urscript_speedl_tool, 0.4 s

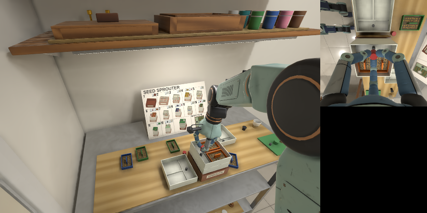R 188 502 429, -8 100 -2, 22 3 97, 14, tips 0 -15 146, 13 7 146, -13 7 147. Base. Head -16 34. Camera 662, 0 56 83, 100 0 0

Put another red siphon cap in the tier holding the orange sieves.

speedl(in_tool([-0.002, 0.003, 0.064, -0.01, -0.01, 0.00]), a=5)
rq_move(255)
set_thumb([0.000, -0.006, 0.004])
set_index([0.009, 0.001, 0.006])
set_middle([-0.006, 0.004, 0.005])
set_base([0.000, 0.000, 0.000])
set_head([0.00, 0.00])
